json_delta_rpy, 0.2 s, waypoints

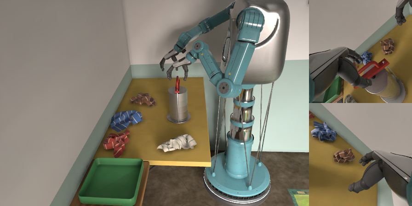R 477 -124 223, 0 0 -100, 100 1 0, 78, tips 15 0 124, 24 93 125, 6 93 125. L 388 117 264, 13 -2 -99, -99 -11 -13, 67, tips 15 -6 124, 24 -88 126, 6 -88 125. Base. Camera 175 1464 865, 23 -84 -48, -97 -22 -8

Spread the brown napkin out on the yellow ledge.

{"right": {"position": {"x": 0.0, "y": -0.1, "z": 0.2}, "grip": 0.82, "thumb": {"thumb_x": 0.0, "thumb_y": -0.3, "thumb_z": 0.0}, "index": {"index_x": -0.1, "index_y": 0.5, "index_z": -0.1}, "middle": {"middle_x": -0.1, "middle_y": 0.2, "middle_z": 0.0}}, "left": {"position": {"x": 0.4, "y": 1.7, "z": 26.4}, "rotation": {"roll": 0.1, "pitch": 0.1, "yaw": 0.0}, "thumb": {"thumb_x": 0.1, "thumb_y": -0.1, "thumb_z": 0.0}, "index": {"index_x": -0.8, "index_y": 0.1, "index_z": 0.2}, "middle": {"middle_x": 0.1, "middle_y": -0.1, "middle_z": 0.4}}, "base": {"forward": 0.0, "left": -0.1, "turn_left": 0.0}}
